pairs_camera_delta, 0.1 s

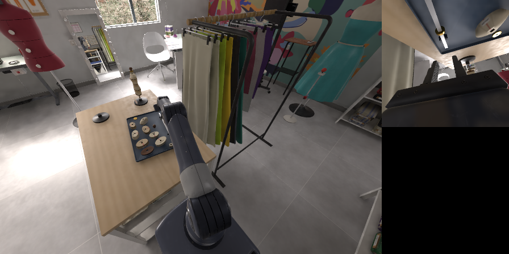R -241 -140 1079, -29 10 95, -90 31 -31, 36. Base. Head -36 45. Camera 1534, 0 -70 -71

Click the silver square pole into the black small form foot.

position x=+1 y=+10 z=+3 | base forward=+0 left=+0 turn_left=+0.0
